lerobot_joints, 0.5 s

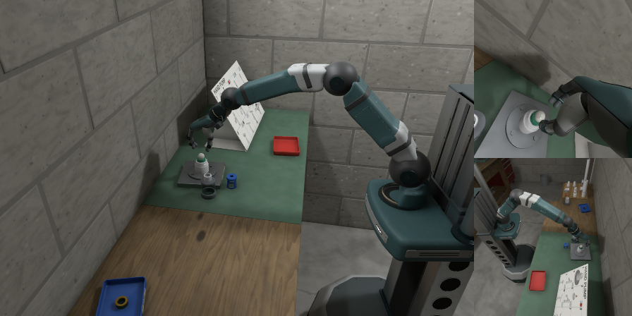R joints 23 38 77 26 0, 707 -258 895, 3 -2 -100, 92 -39 4, 39, tips 15 20 124, 21 74 125, 4 74 125. Torso joints 485. Base. Camera 566 937 1572, 1 -85 -52, -100 -1 0
{"j1.pos": 23.0, "j2.pos": 38.0, "j3.pos": 76.8, "j4.pos": 26.1, "j5.pos": -0.1, "grip.pos": 40, "thumb_x.pos": 15.1, "thumb_y.pos": 20.0, "thumb_z.pos": 123.9, "index_x.pos": 20.8, "index_y.pos": 73.8, "index_z.pos": 124.9, "middle_x.pos": 4.1, "middle_y.pos": 73.8, "middle_z.pos": 125.2, "t1.pos": 485.3, "forward.pos": 0.0, "left.pos": 0.0, "turn_left.pos": 0.0}

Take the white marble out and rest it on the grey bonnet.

{"j1.pos": 23.0, "j2.pos": 39.3, "j3.pos": 78.1, "j4.pos": 23.5, "j5.pos": -0.1, "grip.pos": 29, "thumb_x.pos": 16.1, "thumb_y.pos": 29.9, "thumb_z.pos": 122.9, "index_x.pos": 20.8, "index_y.pos": 67.8, "index_z.pos": 124.9, "middle_x.pos": 4.1, "middle_y.pos": 69.7, "middle_z.pos": 124.6, "t1.pos": 485.2, "forward.pos": 0.1, "left.pos": 0.0, "turn_left.pos": 0.0}
